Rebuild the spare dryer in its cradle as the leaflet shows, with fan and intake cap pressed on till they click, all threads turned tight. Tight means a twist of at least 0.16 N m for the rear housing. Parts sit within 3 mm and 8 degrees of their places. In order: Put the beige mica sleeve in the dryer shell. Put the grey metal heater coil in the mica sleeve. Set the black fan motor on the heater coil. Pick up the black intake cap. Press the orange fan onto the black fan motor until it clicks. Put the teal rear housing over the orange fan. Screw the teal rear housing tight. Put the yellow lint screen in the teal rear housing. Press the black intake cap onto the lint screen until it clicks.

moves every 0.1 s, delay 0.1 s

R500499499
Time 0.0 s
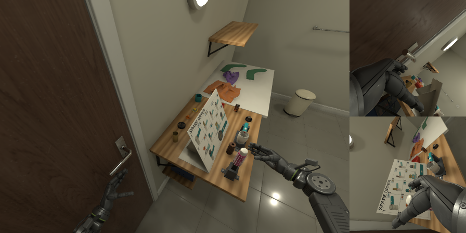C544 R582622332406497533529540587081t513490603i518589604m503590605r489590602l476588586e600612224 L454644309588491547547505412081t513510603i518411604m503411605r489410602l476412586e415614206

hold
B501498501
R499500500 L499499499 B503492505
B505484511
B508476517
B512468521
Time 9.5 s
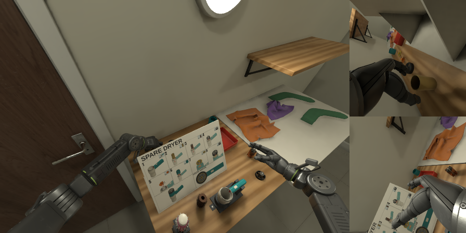C544 R582622331406497533529540587081t513489603i520589604m505590605r492534555l482533550e600612223 L471665362488594532406500466061t513498605i520424606m505424605r492466555l482467550e420610277

hold
hold
hold
L500505498t500498500i500502500m500503500
L500511497t500496500i500501500m500502500
L500515497t501483499i500508500m500508499r500500498l500500498
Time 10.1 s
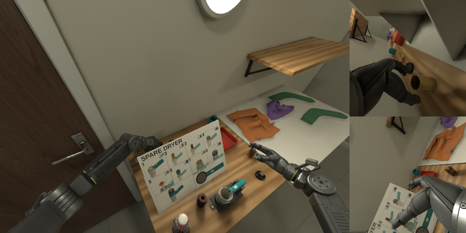C544 R582622331406497533529540587081t513489603i520589604m505590605r492534555l482533550e600612223 L471666362488594532406500466058t513496605i520425606m505426605r492466555l482467550e421610277

L500513498t500499500i501500500m500501500r499500500l500500499
L500508498t500487499i500508500m500507499r500500499
Lt499507500i500498500m500497501r500500501l500500501
L499501499
hold
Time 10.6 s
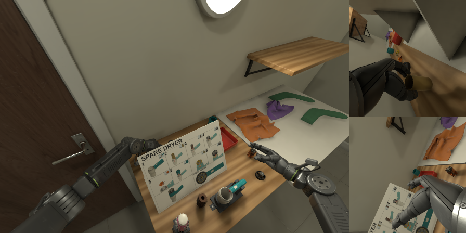C544 R582622331406497533529540587081t513489603i520589604m505590605r492534555l482533550e600612223 L471670361488594532406500466050t512491605i520428606m505428605r492466555l482467550e422611277

hold
Lt500497500i500502500m500503500
Lt500495500i500504500m500505500
hold
Lt500496500i500504500m500505500
Lt500496500i500504500m500506500
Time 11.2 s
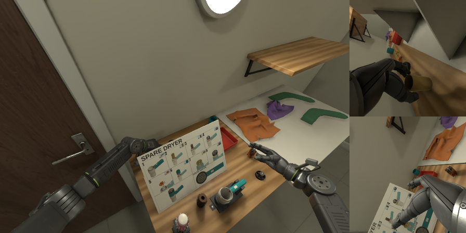C544 R582622331406497533529540587081t513489603i520589604m505590605r492534555l482533550e600612223 L471670362488594532406500466046t512490605i520431606m505431606r492466555l482467550e422611277

Lt500496500i500505500m500506500
Lt500496500i500505500m500506500
Lt500496500i500505500m500506500
Lt500496500i500506500m500506500
Lt500501500i500506500m500501500
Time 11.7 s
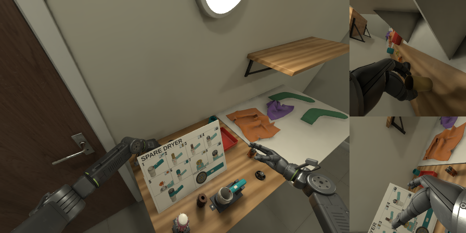C544 R582622331406497533529540587081t513489603i520589604m505590605r492534555l482533550e600612223 L471670362488594532406500466035t512485605i520437606m505439606r492466555l482467550e422611277

Lt500499500i500502500m500502499
Lt501492499i500503499m500504498
Lt501486498i499504499m500507498r500500498l501500498
hold
L500498499i499505499r500500497
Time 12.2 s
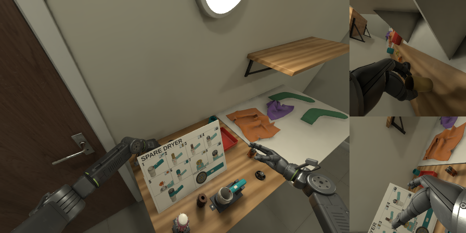C544 R582622331406497533529540587081t513489603i520589604m505590605r492534555l482533550e600612223 L471670362488594532406500466032t513485605i520440606m506441605r492466554l482467549e422611277

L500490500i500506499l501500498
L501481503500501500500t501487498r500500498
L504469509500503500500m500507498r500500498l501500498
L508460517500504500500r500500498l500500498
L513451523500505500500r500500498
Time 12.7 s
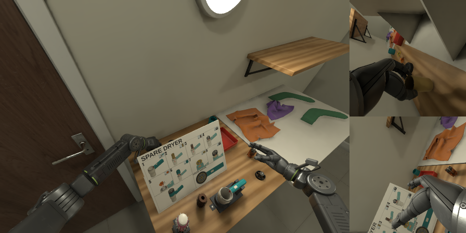C544 R582622331406497533529540587081t513489603i520589604m505590605r492534555l482533550e600612223 L472665363488594532406500467032t513485605i521440606m506441606r492466552l483467547e421609278

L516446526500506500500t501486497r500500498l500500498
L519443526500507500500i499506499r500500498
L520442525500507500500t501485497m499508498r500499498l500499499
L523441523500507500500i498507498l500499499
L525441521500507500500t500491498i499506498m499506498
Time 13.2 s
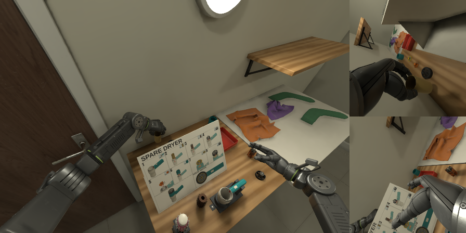C544 R582622331406497533529540587081t513489603i520589604m505590605r492534555l482533550e600612223 L480640375491594533403499477018t513475603i520444605m505446604r492466548l482467544e427598293

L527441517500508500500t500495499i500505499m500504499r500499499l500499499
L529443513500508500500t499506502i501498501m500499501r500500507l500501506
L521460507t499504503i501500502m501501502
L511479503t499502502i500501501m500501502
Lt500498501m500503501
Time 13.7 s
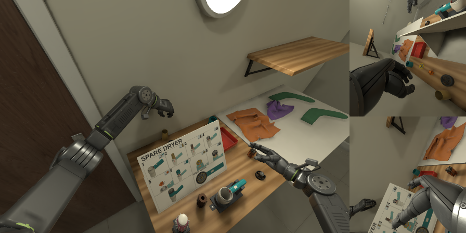C544 R582622331406497533529540587081t513489603i520589604m505590605r492534555l482533550e600612223 L491618381495594534401499487014t513475604i520446605m505449605r492466554l482467549e435587302

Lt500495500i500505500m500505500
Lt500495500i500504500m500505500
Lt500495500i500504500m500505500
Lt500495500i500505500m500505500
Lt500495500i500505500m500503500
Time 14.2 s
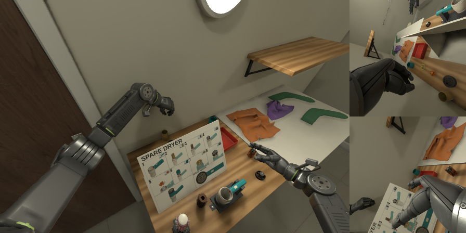C544 R582622331406497533529540587081t513489603i520589604m505590605r492534555l482533550e600612223 L492617382495594534401499487002t513468605i520453605m505456606r492466555l482467550e435587303

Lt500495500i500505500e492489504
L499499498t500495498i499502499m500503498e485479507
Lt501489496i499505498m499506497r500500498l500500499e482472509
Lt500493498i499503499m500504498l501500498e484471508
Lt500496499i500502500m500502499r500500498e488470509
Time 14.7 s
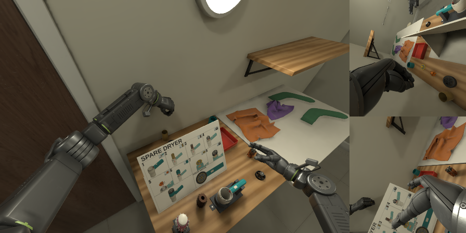C544 R582622331406497533529540587081t513489603i520589604m505590605r492534555l482533550e600612223 L492617382494594534401499487000t513464604i520457605m505459605r492466554l482467549e429579305

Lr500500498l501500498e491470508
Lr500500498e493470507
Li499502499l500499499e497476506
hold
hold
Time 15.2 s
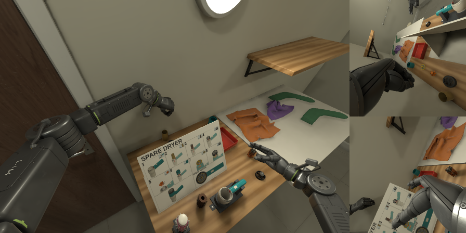C544 R582622331406497533529540587081t513489603i520589604m505590605r492534555l482533550e600612223 L492617382495594534401499487000t513464605i520457606m506458605r492466552l483467547e426569307

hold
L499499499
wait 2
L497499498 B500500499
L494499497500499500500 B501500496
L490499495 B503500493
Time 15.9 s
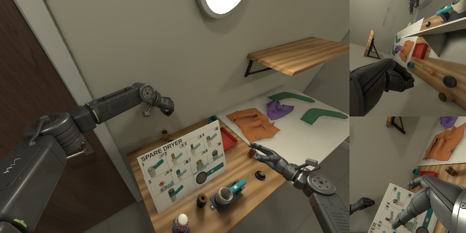C544 R582623331406497533529540587081t513489603i520589604m505590605r492534555l482533550e600612223 L491617382495594534401499487000t513464605i520457605m506458605r492466551l482466547e426568307

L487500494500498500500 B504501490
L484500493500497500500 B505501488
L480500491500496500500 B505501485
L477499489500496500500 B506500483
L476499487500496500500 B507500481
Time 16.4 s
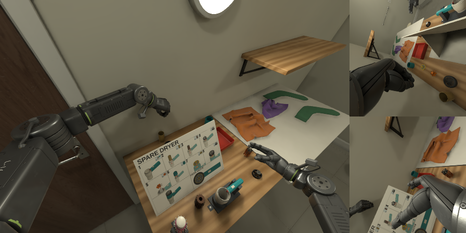C544 R582623331406497533529540587081t513489603i520589604m505590605r492534555l482533550e600612223 L486617380493594534401499483000t513464605i520457605m506458605r492466551l482466547e420568305

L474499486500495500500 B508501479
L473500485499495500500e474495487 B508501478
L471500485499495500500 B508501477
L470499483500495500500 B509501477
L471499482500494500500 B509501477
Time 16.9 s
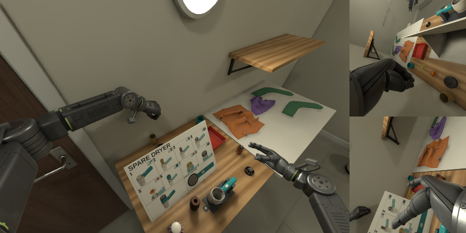C544 R582622331406497533529540587081t513489603i520589604m505590605r492534555l482533550e600612222 L474617373491594533403499475000t513464605i520457605m506458605r492466551l482466547e407566299

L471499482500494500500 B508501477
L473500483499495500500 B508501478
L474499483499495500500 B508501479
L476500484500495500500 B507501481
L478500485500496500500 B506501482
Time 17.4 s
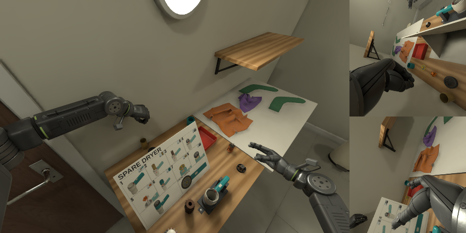C544 R582622331406497533529540587081t513489603i520589604m505590605r492534555l482533550e600612222 L462617366488594532406499467000t513464605i520457605m506458605r492466551l482466547e396565291

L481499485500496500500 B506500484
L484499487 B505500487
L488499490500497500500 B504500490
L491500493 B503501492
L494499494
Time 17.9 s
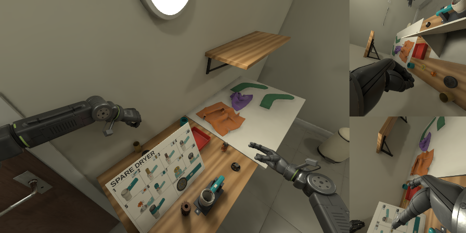C544 R582622331406497533529540587081t513489603i520589604m505590605r492534555l482533550e600612223 L454617361486594532407499462000t513464605i520457605m506458605r492466551l482466547e390564284

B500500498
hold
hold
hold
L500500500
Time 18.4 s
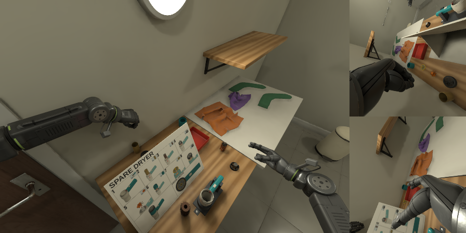C544 R582622331406497533529540587081t513489603i520589604m505590605r492534555l482533550e600612223 L453617360486594532408499462000t513464605i520457605m506458605r492466551l482466547e390564283

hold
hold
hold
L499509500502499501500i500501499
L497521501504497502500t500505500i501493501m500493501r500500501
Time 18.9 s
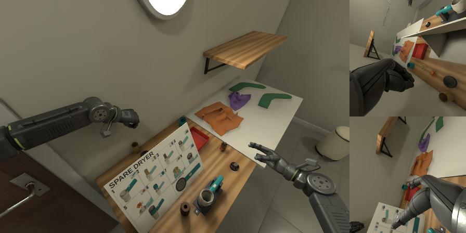C544 R582622331406497533529540587081t513489603i520589604m505590605r492534555l482533550e600612223 L453618361486594532408499462000t513464605i520457605m506458605r492466551l482466547e390564283

L495535504507494503500t500520501i503481501m500480501r500500502l500500501
L494544506509492504500t500530500i502473500m500471500r499500503l500501502
L493551507511491505500i499480500l500501502
L493555507513490506500i498486499m500485499r500500502l500501502
L494556506514489508500
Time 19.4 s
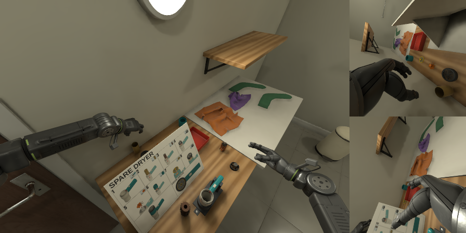C544 R582622331406497533529540587081t513489603i520589604m505590605r492534555l482533550e600612223 L450637364476588541413499451050t513493605i521430606m506429606r491466554l482467549e393575283

L494555505515488508500m500498500r500500501l500500501
L495550504513489508500
L495544504512490507500
L496537503509492506500
L496531502507494505500
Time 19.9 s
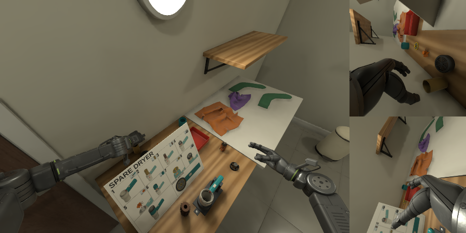C544 R582622331406497533529540587081t513489603i520589604m505590605r492534555l482533550e600612223 L448657367460576551421500438055t513495604i520427605m506427605r491466555l482467550e401594279

L497523501505496504500
L497516501504497503500
hold
L499504500
hold
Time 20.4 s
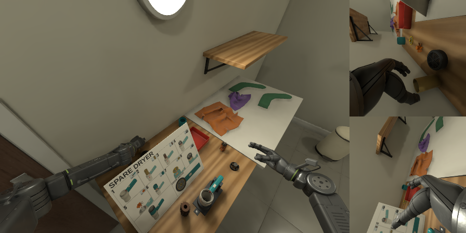C544 R582622331406497533529540587081t513489603i520589604m505590605r492534555l482533550e600612223 L446664368455572553424500435055t513495604i520427605m506427605r491466555l482467550e406600277

hold
hold
L497504501t500497500i500503500m500503500
L495509504t500495500i500502500m500502500
L493513507t500490500i500504500m500504499r500500499l500500499
L493513507t500498500i500501500m500501500r500500501l501500500
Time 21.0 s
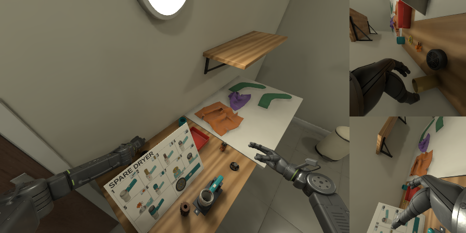C544 R582622331406497533529540587081t513489603i520589604m505590605r492534555l482533550e600612223 L446666369455572553424500435050t513491604i520429605m506429606r491466555l482467550e407601278

L494512506t500501500i500501500m500501500
L495510505r500500501l500500501
hold
hold
L499500499
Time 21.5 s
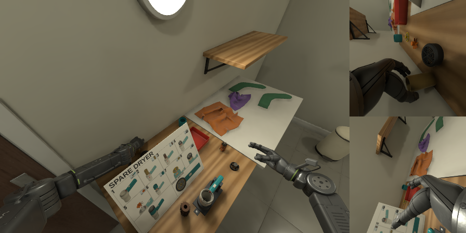C544 R582622331406497533529540587081t513489603i520589604m505590605r492534555l482533550e600612223 L444671371455572553424500435048t513491604i520430605m506430605r491466556l482467550e410602279

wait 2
Lt500495500i500505500m500505500
hold
Lt500495500i500505500m500505500
Lt500496500i500505500m500505500
Lt500496500i500505500m500505500
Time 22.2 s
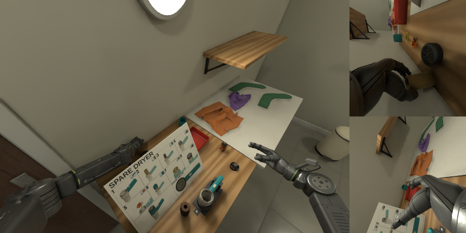C544 R582622331406497533529540587081t513489603i520589604m505590605r492534555l482533550e600612223 L443671371455572553424500435038t513486605i520435605m506435605r491466556l482467550e410602279

Lt500496500i500505500m500505500
Lt499500500i500501500m500501500
Lt500494499i500503499m500502499r500500499l501500499
Lt501488498i499505499m500505498r500500497l501500498
Lt501483497i499507499m499507498
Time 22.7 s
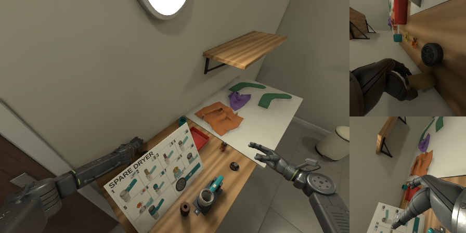C544 R582622331406497533529540587081t513489603i520589604m505590605r492534555l482533550e600612223 L443671371455572553424500435034t513485605i520439605m506438605r491466555l482467550e410602279

L501497498t501485497i499507499l501500498
L502492497t501484497i499509498m500508498r500500498l501500498
L504486495t501485497r500500498
L504481494r500500498l500500498
L505478494r500500498l500500498e489489502
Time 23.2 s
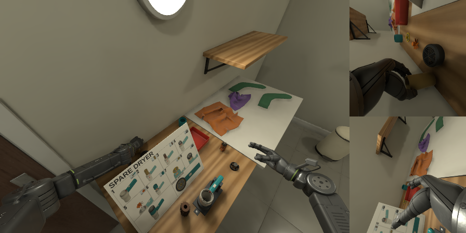C544 R582622331406497533529540587081t513489603i520589604m505590605r492534555l482533550e600612223 L445668370455572553424500435032t513484605i520439605m506439605r492466552l483467547e408601278

L504478494e489488502
L504480495r500500498l500500498
L503484496
L502489497
L500494498r500499498l500499499
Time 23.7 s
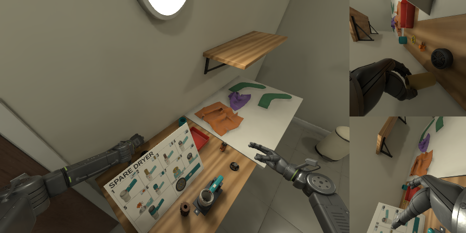C544 R582622331406497533529540587081t513489603i520589604m505590605r492534555l482533550e600612223 L446661369455572553424500435032t513484605i520439605m506439605r492466550l482467544e404597279

hold
hold
hold
L503489497500503500500
L506476495500506500500
L510462493500509500500
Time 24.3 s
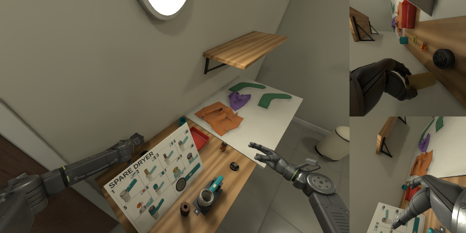C544 R582622331406497533529540587081t513489603i520589604m505590605r492534555l482533550e600612223 L447657368456572553423500436032t513484605i520439605m506439605r492466548l482466543e402595279

L512453491500511500500
L515446489500514500500
L517442488499516499500
L518440486499517499500
L520440485499517499500e484461505
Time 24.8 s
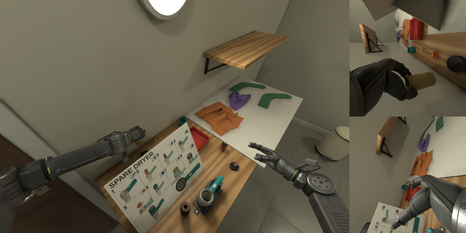C544 R582622331406497533529540587081t513489603i520589604m505590605r492534555l482533550e600612223 L453639365465572560413500450032t513484605i520439605m506439605r492466548l482466543e395585279

L523441483499518500500e487461506
L526444481499518500500e490463506
L529447478499518500500
L532450475499517499500
L536456471499517499500
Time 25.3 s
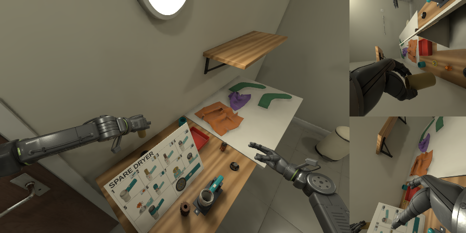C544 R582622331406497533529540587081t513489603i520589604m505590605r492534555l482533550e600612223 L464614358482573566403500474032t513484605i520439605m506439605r492466548l482466543e389569281

L540462468499517500500
L544471465499516500500
L547479463499516500500
L548490461499515500500
L549499460499515500500
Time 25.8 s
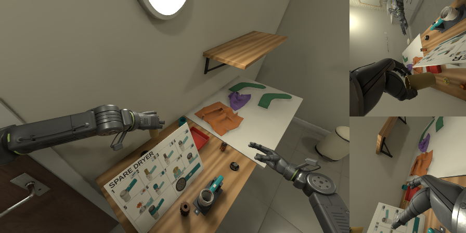C544 R582622331406497533529540587081t513489603i520589604m505590605r492534555l482533550e600612223 L484598343500574568400499500032t513484605i520439605m506439605r492466548l482466543e393563288

L548508460499514500500
L547515460499513500500
L545522461499512499500
L543527462500511499500e530523516
L541531464500511499500e531526513
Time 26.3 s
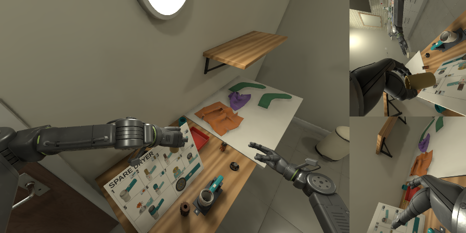C544 R582622331406497533529540587081t513489603i520589604m505590605r492534555l482533550e600612223 L505604326513575565402499520032t513484605i520439605m506439605r492466548l482466543e405571296

L539535465500510500500
L537538467499509500500
L535541467499509500500
L533543470500508500500
L531543471500507500500t502484496m499507498r500499499l500499500
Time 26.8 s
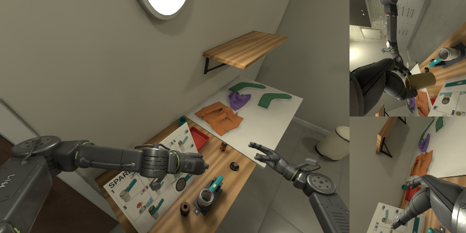C544 R582622331406497533529540587081t513489603i520589604m505590605r492534555l482533550e600612223 L522620312522575562406499534032t513484605i520439605m506439605r492466548l482466543e419585298

L527541475500506500500
L522537478500505499500
L517532483500504499500
L512527487500503499500
L507521491500502500500
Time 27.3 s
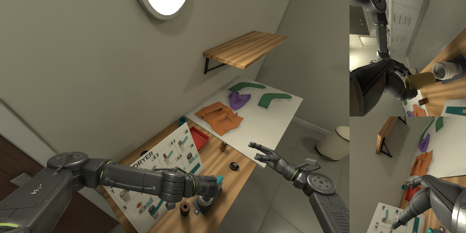C544 R582622331406497533529540587081t513489603i520589604m505590605r492534555l482533550e600612223 L533637303527575561409500541032t514484604i520439605m505439605r492465547l482465543e428597295

L503515494
L501508497
hold
hold
L499500499
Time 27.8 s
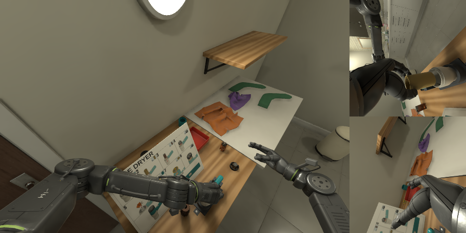C544 R582622331406497533529540587081t513489603i520589604m505590605r492534555l482533550e600612223 L535642301527575560409499542032t514484604i520439605m505439605r492465547l482465543e429599293

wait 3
L499503499500506500500t500485497r499499500l500499499
L498508499500512500500
L498511500500517500500
L497512501500516500500
L498515501500511500500
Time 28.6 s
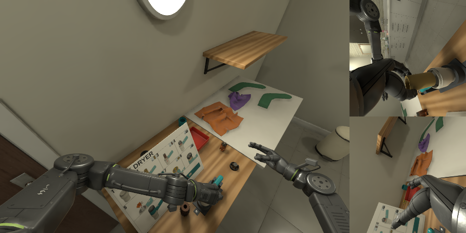C544 R582622331406497533529540587081t513489603i520589604m505590605r492534555l482533550e600612223 L535645301535575556416499554032t513484604i520439605m505439605r491464547l481464542e429593298

L498518500
L499521499
L498522498
L498520498
L498517499
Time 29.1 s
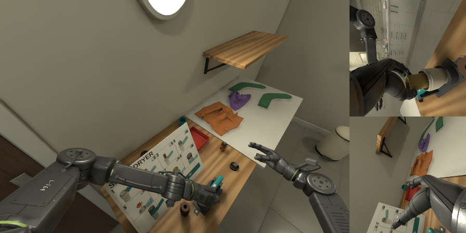C544 R582622331406497533529540587081t513489603i520589604m505590605r492534555l482533550e600612223 L535653301539575553420499560032t513484604i520439605m505439605r491464547l481464542e430594298

L499510499
hold
hold
hold
R498502503499498497500t500503501i500495501m500497500 L499499499500501500500t500488498i499506499m500506499
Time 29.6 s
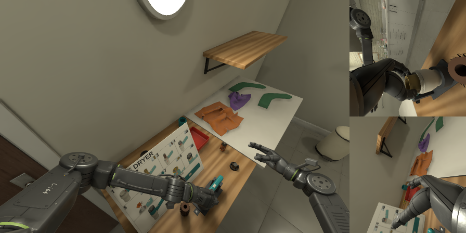C544 R582622331406497533529540587081t513489603i520589604m505590605r492534555l482533550e600612223 L535657301539575553420499560032t513484604i520439605m505439605r491464547l481464542e431596296

R498505507497495493500t500508501i500489501m500492500 Lt500496500i500502500m500502500
R497507513495492489500t500511501i500486501m500488500 Lt500501500i500499500m500499500
R497509516494490486500t500512500i500488500m500488500 L499497500500499500500t500501500i500499500m500499500
R496509517494488484500t500511500i500496500m500488500 L497488502499497500500t500501500i500498500m500498500
R497510518494487482500t500505500i500496500m500495500 L493478505499495501500t500502500i500498500m500497500
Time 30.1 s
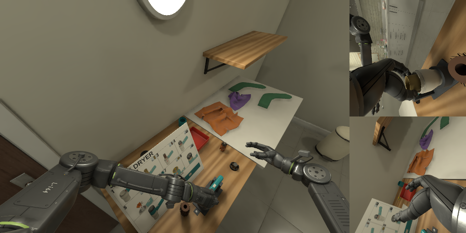C544 R581626337403513521524541588058t513503604i520573605m505575605r492534555l482533550e606608232 L535656302539575553420499560036t513486605i520437605m505438606r491464547l481464542e431595297

R496509517494487481500t500503500i501500500m500499500 L486468511497491502500t500505500i500494500m500494500r500501501l500501501
R497509517494487481500t500509500i500496500m500498500r500500499l501500499 L479462517496486502500t500506500i500494500m500494500r500500503l501503502
R496508516495487481500t500502500i500499500r500500501l501500500 L474460522495482502500t500504500r500502505l501502504
R496508516496487481500t500508500i500496500m500495500r500500499l500500499 L471460524494480503500r500501503l501501505
R496508516498487480500t500497500i500500499m500499500r500500501l500500501 L471462525494479503500m500499500r501502503
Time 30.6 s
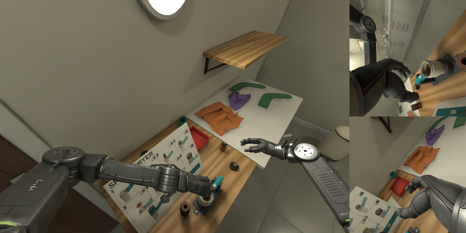C544 R580632344408540499518542589048t513510605i520570606m505571605r492534555l482533550e611602248 L526641309525580555409500542048t513491605i520431605m505431606r491466551l482467546e422589297

R496508515498487480500i500501500l500501500 L472465524494479503500r501501503l500500503
R495508515499487480500t500496500i500501500l501500500 L472468523494479502500
R495508515500487480500 L472470523494479501500r500500502
R495508515501487480500 L472472523493479501500r499500502l500500501
R494508514501487480500 L472473524493479500500e488482501
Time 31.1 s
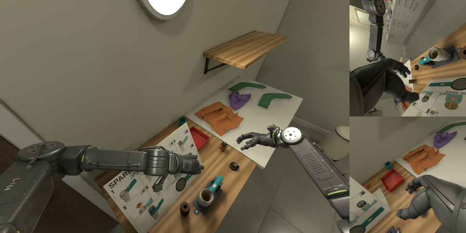C544 R579637350426565482512539591050t513508605i520571605m505570605r492534556l483533550e609598261 L513627320506586551401500512048t513491605i520430605m505431606r492467555l482467549e414583297

R494508514502487480500 L472473524493479500500r500500501
R494508513503487481500 L472474524493478500500
R494508513504487481500 L473473524493479500500
R495509512505487481500 L472473525494479499500
R494509513505487481500 L472473525494479499500
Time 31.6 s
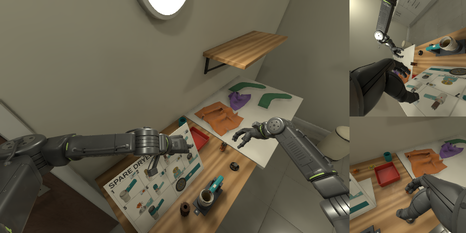C544 R578642356452583473504533594050t513508605i520570605m505570605r492534556l483533550e605596271 L501616330491591541402500480048t513491605i520430605m505431606r492467555l482467550e408575296

R494510513506487481500 L472473525494480498500
R494510512507487482500 L474474524495482498500
R494511512508486482500 L476475522496484498500
R495511511508486482500 L479478519496487499500
R495512511509487482500 L483482515497490499500
